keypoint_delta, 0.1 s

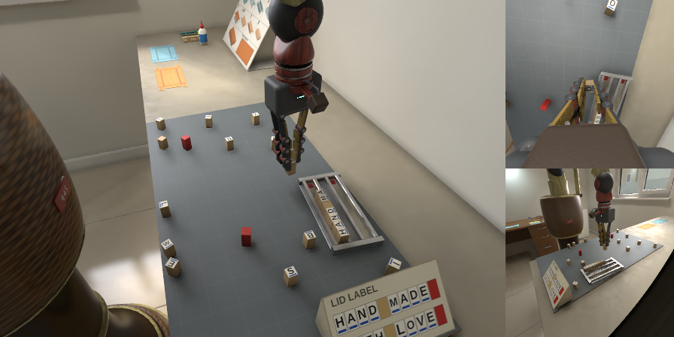R 71 402 508, 3 100 2, 90 -4 44, 17. Camera 522, -1 65 76, 100 2 0

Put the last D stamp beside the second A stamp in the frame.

R541508488510500507506498493
